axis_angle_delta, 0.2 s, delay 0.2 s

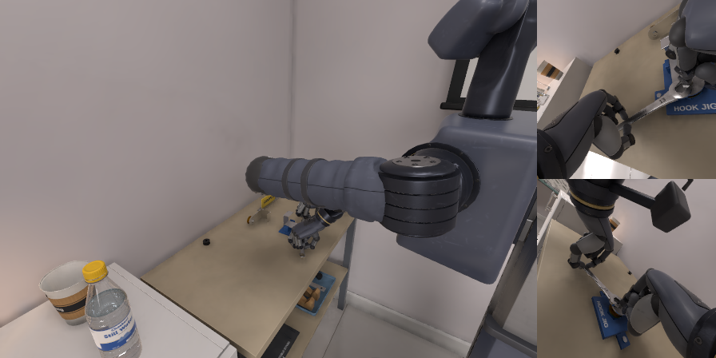R 508 -49 44, 19 49 -85, 30 80 52, 0, tips 21 44 80, 17 47 124, 6 44 74, -10 40 66, -23 39 60. L 424 49 21, -2 8 -100, -71 -70 -4, 2, tips 18 -34 106, 19 -58 108, 7 -45 64, -10 -42 57, -22 -42 52. Base. Camera -45 624 603, 68 -62 -39, -67 -74 -1

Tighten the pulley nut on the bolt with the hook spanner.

right position: 0.0 -0.1 -0.4; rotation: -0.70 0.72 0.05 0.3; thumb: 0.0 0.0 0.0; index: 0.0 -0.2 0.0; middle: 0.0 0.0 0.0; ring: 0.0 0.1 0.0; little: 0.0 -0.1 0.0
left position: -0.2 0.1 0.0; rotation: 0.02 0.02 1.00 0.3; gripper: 0.0; thumb: 0.1 -0.3 -0.1; index: 0.1 0.4 -0.2; middle: 0.0 0.0 0.0; ring: 0.0 0.1 0.1; little: 0.0 0.0 0.0
base: 0.0 0.0 0.0
